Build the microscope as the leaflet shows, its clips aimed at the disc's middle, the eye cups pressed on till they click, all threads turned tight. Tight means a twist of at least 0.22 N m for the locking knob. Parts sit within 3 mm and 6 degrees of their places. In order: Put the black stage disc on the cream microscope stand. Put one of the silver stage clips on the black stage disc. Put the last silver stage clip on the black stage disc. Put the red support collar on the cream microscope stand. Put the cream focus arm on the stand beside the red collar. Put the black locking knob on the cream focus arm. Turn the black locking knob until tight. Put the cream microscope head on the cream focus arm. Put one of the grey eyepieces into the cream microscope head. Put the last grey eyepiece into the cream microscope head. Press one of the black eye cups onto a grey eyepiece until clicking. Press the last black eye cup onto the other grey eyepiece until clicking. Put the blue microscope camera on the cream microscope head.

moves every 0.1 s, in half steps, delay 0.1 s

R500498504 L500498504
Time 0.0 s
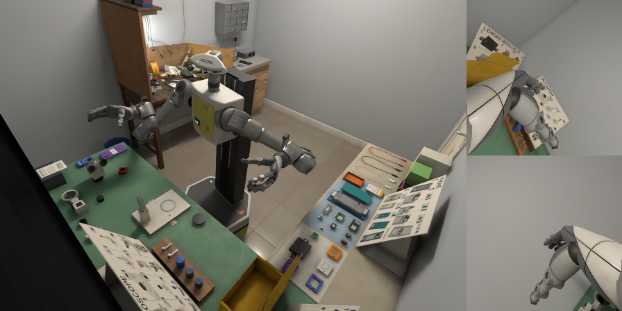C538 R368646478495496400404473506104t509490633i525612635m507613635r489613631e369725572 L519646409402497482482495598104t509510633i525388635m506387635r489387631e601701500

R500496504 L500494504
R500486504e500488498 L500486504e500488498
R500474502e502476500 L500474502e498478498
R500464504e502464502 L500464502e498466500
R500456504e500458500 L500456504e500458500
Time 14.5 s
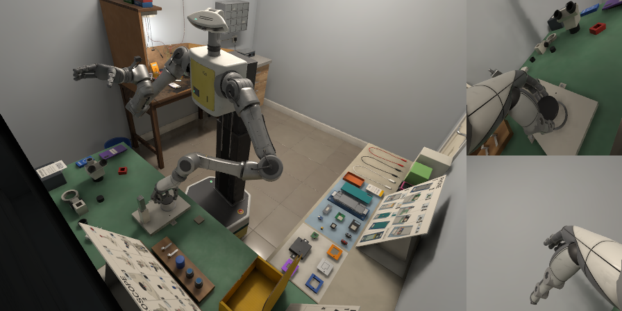C538 R368600478495496400404473506104t509490633i525612635m507613635r489613631e369679572 L434724439500600500595500531053t513484634i526415635m506415635r489454560e547671443

L500508502t500485498
Lt500485498
Lt500485498
Lt500485498
Lt500485498
Lt500485498
Lt500485498
Lt500485498
L502502502t500485498
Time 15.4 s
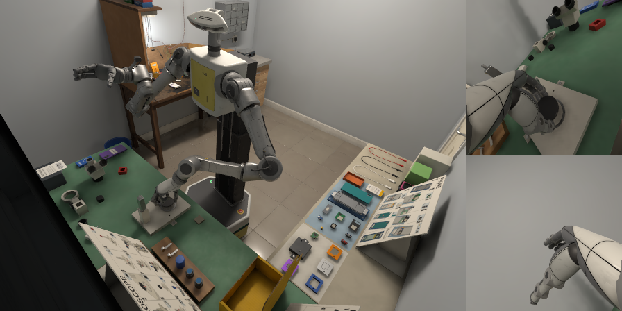C538 R368600478495496400404473506104t509490633i525612635m507613635r489613631e369679572 L434726439500600500595500531053t513484634i526415635m506415635r489454560e547672444

L506506501498500502500t500485498
L504508504t500485498
L502508504t500485498
L500508502t500485498
L500510502t500485498
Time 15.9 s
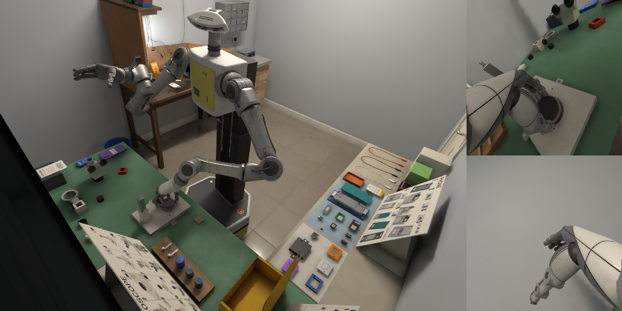C538 R368600478495496400404473506104t509490633i525612635m507613635r489613631e369679572 L435728439499600500595501531053t513484634i526415635m506415635r489454560e548673445

L500510502t500485498
L500506502t500485498
Lt500485498m501506500
Lt500485498
Lt500485498
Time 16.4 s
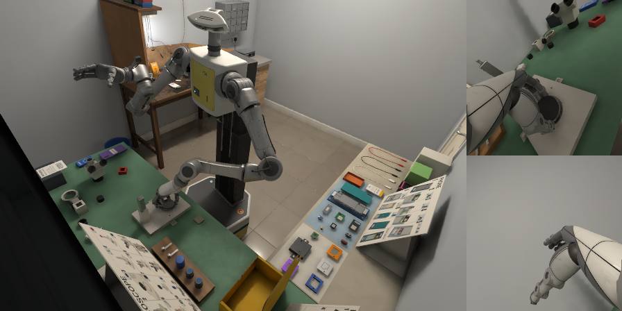C538 R368600478495496400404473506104t509490633i525612635m507613635r489613631e369679572 L435730439498600499595502531053t513485634i526416635m507415635r489454560e548674446

L500498502500500500500t500485498
Lt500485498
Lt500484498
Lt500484498
Lt500484498
L500498502500500500500t500485498
Lt500485498
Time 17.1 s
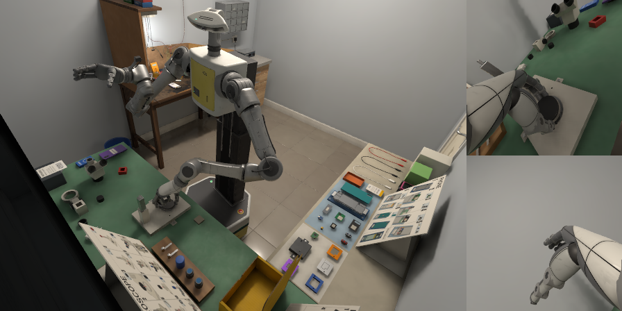C538 R368600478495496400404473506104t509490633i525612635m507613635r489613631e369679572 L435729438498600499595502531053t513484634i526415635m507415635r489454560e548674446

Lt500485498
Lt500485498
Lt500490499i499504500m500504499
Lt500498500i500501500m500501500
Lt500501500i500499500m500499500
hold
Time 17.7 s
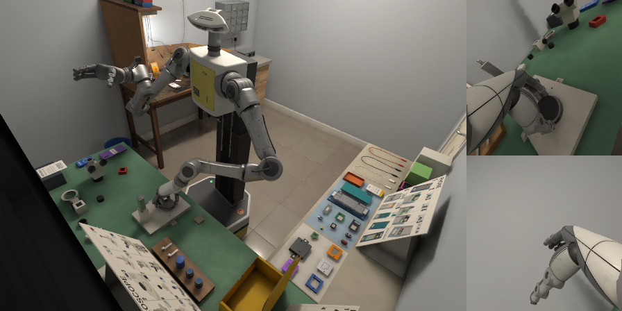C538 R368600478495496400404473506104t509490633i525612635m507613635r489613631e369679572 L435729438498600499595502531054t513485634i526415636m507414635r489454560e548674446

Lt500501500i500499500m500499500
Li500499500m500499500
Lt499503500i500496500m500496500
Lt499504500i500494500m500493500r500502504
Lt500503500m500495500r500501506
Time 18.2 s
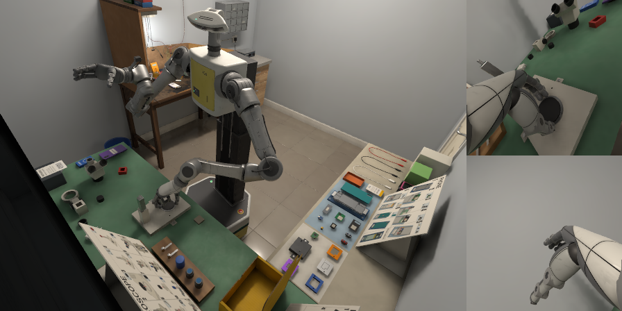C538 R368600478495496400404473506104t509490633i525612635m507613635r489613631e369679572 L435729438498600499595502531059t512487634i526413636m507412635r489454560e548674446

Lm500498500r500501506
Li499500500r500501506
Lr501501505
Lr501501504
hold
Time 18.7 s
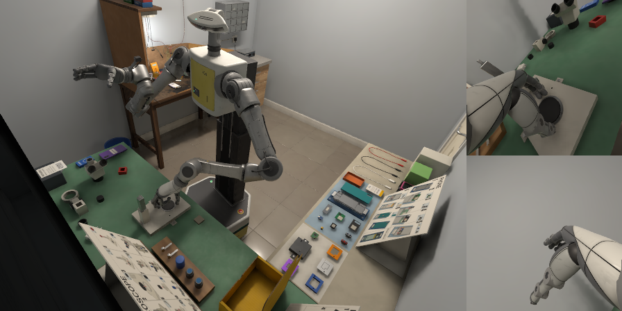C538 R368600478495496400404473506104t509490633i525612635m507613635r489613631e369679572 L435729438498600499595502531066t512490634i525408636m507408635r489456570e548674446

hold
L500482504500500498500
L500464504t500499500i500501500m500502500
L502446498496502502500t501495500i500505500m500505500
L505432487489504507500t501492500i500508500m500508500
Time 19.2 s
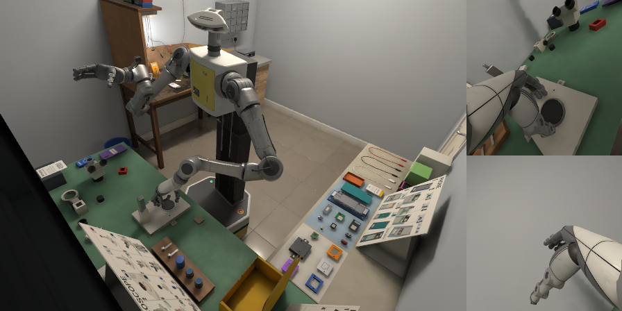C538 R368600478495496400404473506104t509490633i525612635m507613635r489613631e369679572 L435723438498600498595503530063t512489634i525410636m507410635r490456571e548671444

L510424467476508517500t502490500i500510500m500510500
L514424446464514524500t502489500i500511500m500511500
L516442424466518520500t502490500i500511500m500511500
L518462406475518509500t502491500m500511500
L515482394484518500500t501492500i500506500m500505500
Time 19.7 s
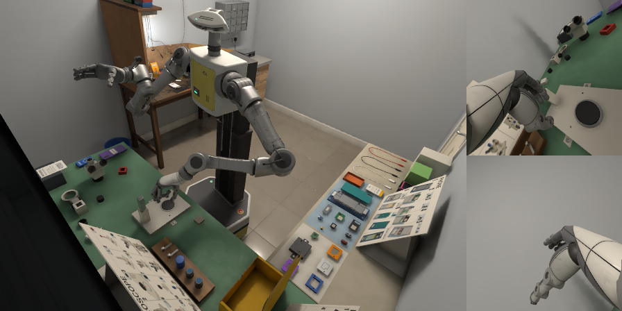C538 R368599478495496400404473506104t509490633i525612635m507613635r489613631e369679572 L437706420482595475596522514031t515474634i525426636m507426636r490456571e558658441

L514498390491518493500t500497500i500504500m500504500
L514510390502518486500t500497500
L515518394512518481500t500497499i500503499m499503499r500500499
L514520408518514482500t500499500i500501500m499500500r499500500
L514522428520510484500e429446459
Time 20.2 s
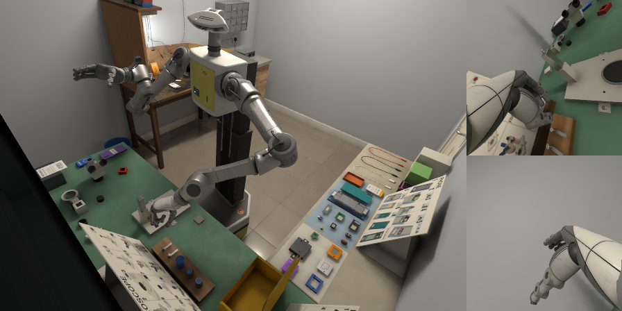C538 R368600478495496400404473506104t509490633i525612635m507613635r489613631e369679572 L441711391490598482600510498021t516468634i525431635m506431635r489456571e547630427

L510522445522510483500m500499500e437500475
L504522465523508485500
L502518480519506490500
L501510490511504493500
L500504498506502495500
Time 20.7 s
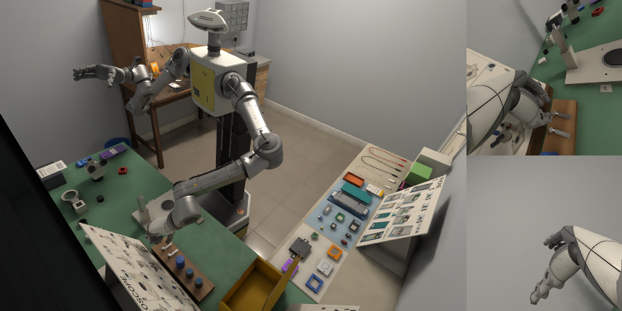C538 R368600478495496400404473506104t509490633i525612635m507613635r489613631e369679572 L443716381500600499600500493022t515469634i525431636m506430635r489456571e535633423

hold
L500498502
hold
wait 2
L500500504
L500514502500502500500
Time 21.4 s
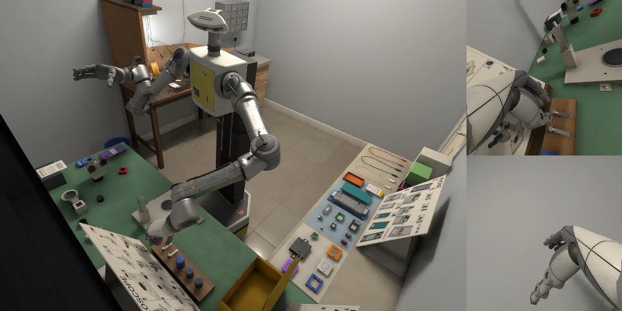C538 R368600478495496400404473506104t509490633i525612635m507613635r489613631e369679572 L443717381501600500600499492022t515469634i525431636m506430635r489456571e534633422

L498528502
L498534502
L500532502
L502530502
L502526502498502502500
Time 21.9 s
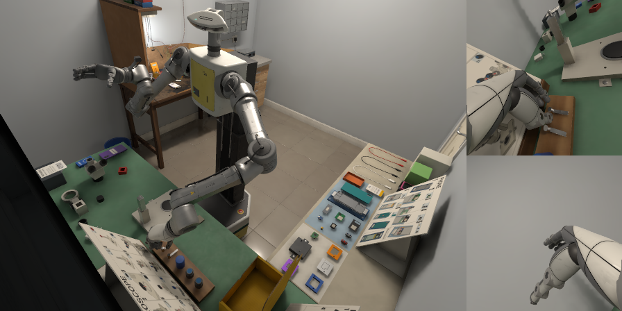C538 R368600478495496400404473506104t509490633i525612635m507613635r489613631e369679572 L442724381501600501600499491022t515469634i525431636m506430635r489456571e532638423

L500514504
hold
L500498502
Lt500498500i500503500m500501500
Lt501495500i500506500m500504500
Li500506500
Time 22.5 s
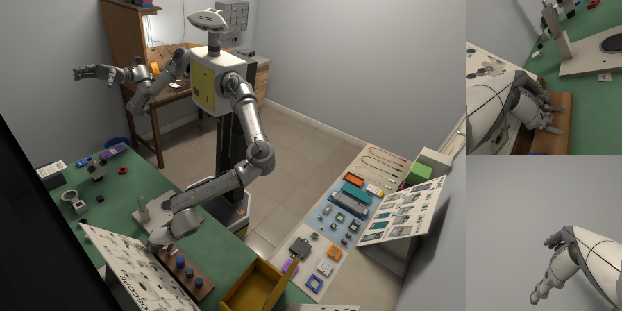C538 R368600478495496400404473506104t509490633i525612635m507613635r489613631e369679572 L442728381500600500600500491020t515468634i525432636m506431635r489456571e531641423

Lt501495500i500506500m500505500
L500496504t501496500i500506499m500505500
Lt501496500i500506499m500505500
Lt501496500i500506500m500505500
Lt500498500m500505500
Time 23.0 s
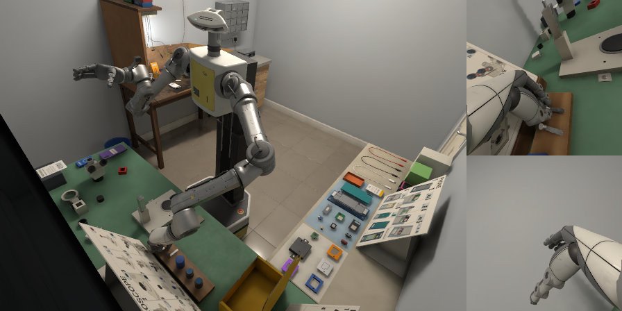C538 R368600478495496400404473506104t509490633i525612635m507613635r489613631e369679572 L442728381500600500600500491006t517462634i526441635m506438635r489456571e531641423

Lt500497499i500500499m500501499
Lt501493497i499501498m500502498r501500498
Lt501488496i499503498m500504497r501500497
Lt501490496r500500497
Lt500491497i499505498r500500497
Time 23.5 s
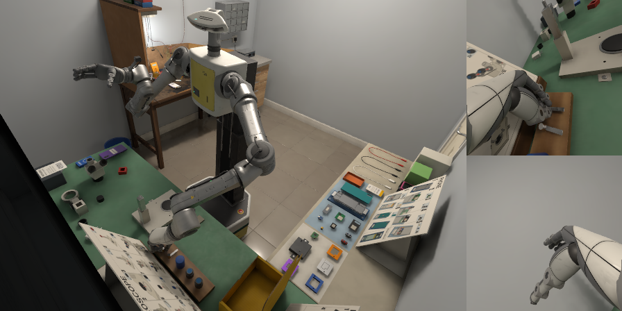C538 R368600478495496400404473506104t509490633i525612635m507613635r489613631e369679572 L442728381500600500600500491003t517459634i526442635m507439635r489456570e531641423

Lt500492498i498505498m500506498r500500497
Lt500492498r500500497
Lt500491497r500500497
Lt500491497r500499497
L500494502t500491497r500499497
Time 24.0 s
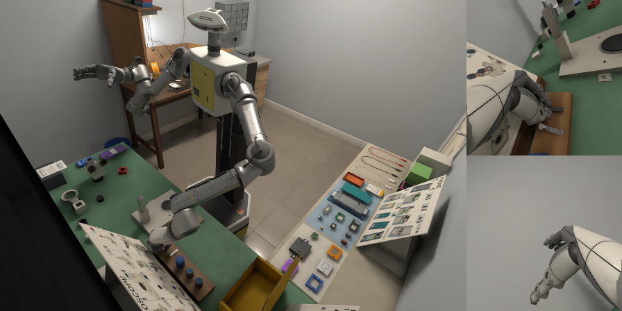C538 R368600478495496400404473506104t509490633i525612635m507613635r489613631e369679572 L442728381500600500600500491002t517459634i525443635m507439635r489456565e531641423

L500478502t500491497m499506497r500499497
L501456506t500491497r500499498
L498436516496504502500t500491497e511460493
L491424529492512505500t500491497r500498499
L485414548485522510500t500491497
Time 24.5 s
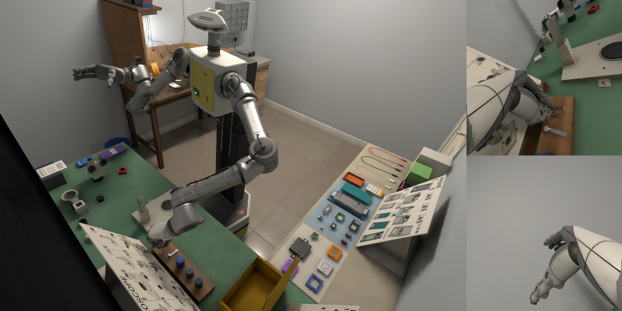C538 R368600478495496400404473506104t509490633i525612635m507613635r489613631e369679572 L442718382499600498599501488002t517459634i525443635m506439635r489454561e536632423

L479408565481530512500t500491497
L478406573479532512500t500491497
L476406575477534511500t500491497
L475414581477536507500t499491497
L470428590480540502500t499491497
